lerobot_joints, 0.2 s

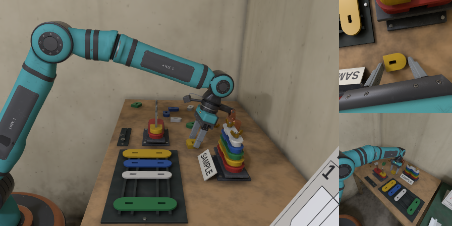R joints -16 23 85 0 91 -1, 772 208 21, -32 -10 -94, -30 95 0, 67. Camera 830 -779 465, -15 93 -33, 99 17 3
{"j1.pos": -16.4, "j2.pos": 23.4, "j3.pos": 85.1, "j4.pos": -0.3, "j5.pos": 90.7, "j6.pos": -1.0, "grip.pos": 60}

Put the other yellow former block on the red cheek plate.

{"j1.pos": -16.4, "j2.pos": 23.5, "j3.pos": 85.4, "j4.pos": -0.3, "j5.pos": 90.2, "j6.pos": -0.9, "grip.pos": 60}
